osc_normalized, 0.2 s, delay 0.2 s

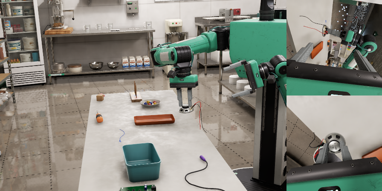R 683 -93 162, 1 8 -100, 25 -97 -7, 30. L 572 59 249, 57 -76 -31, 18 -25 95, 110. Camera 1933 719 606, -74 -62 -26, -63 77 -4

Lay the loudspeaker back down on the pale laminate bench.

[-0.010, 0.013, -0.019, 0.009, -0.050, 0.220, 1.00, 0.000, 0.000, 0.000, 0.000, 0.000, 0.000, -1.00]
